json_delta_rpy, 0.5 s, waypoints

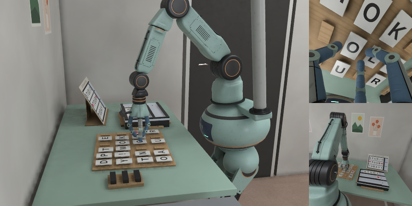R 405 48 45, 1 0 -100, -7 -100 0, 42, tips 0 -49 147, 17 10 147, -16 10 147. Base. Camera 612 1329 541, -20 -94 -26, -98 21 0

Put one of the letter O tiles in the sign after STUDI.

{"arm": {"position": {"x": 0.0, "y": 0.0, "z": -19.8}, "thumb": {"thumb_x": 0.0, "thumb_y": 0.2, "thumb_z": 0.0}, "index": {"index_x": 0.1, "index_y": 0.0, "index_z": 0.0}, "middle": {"middle_x": -0.6, "middle_y": 0.0, "middle_z": 0.4}}, "base": {"forward": -0.1, "left": 0.2, "turn_left": 0.0}}
